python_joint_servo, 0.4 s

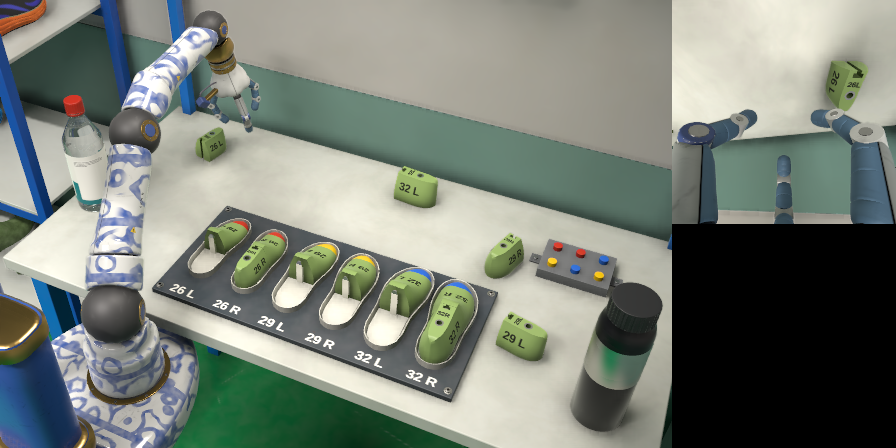R joints -26 48 -39 42 21 85 -47, 680 91 139, 21 -11 -97, 66 75 5, 70, tips 0 -43 146, 37 21 146, -37 21 147. Torso joints 505. Base. Camera -652 -771 1156, 69 32 -65, 42 -91 1
arm.servo_j([-0.452, 0.835, -0.680, 0.728, 0.372, 1.482, -0.825])
arm.gripper.move(0.070)
arm.move_thumb(0.000, -0.043, 0.146)
arm.move_index(0.037, 0.021, 0.146)
arm.move_middle(-0.037, 0.021, 0.147)
torso.move(0.505)
base.move(0.000, 0.000, 0.000)

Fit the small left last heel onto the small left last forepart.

arm.servo_j([-0.485, 0.989, -0.622, 0.561, 0.411, 1.477, -0.653])
arm.move_thumb(0.000, -0.043, 0.147)
arm.move_index(0.037, 0.022, 0.146)
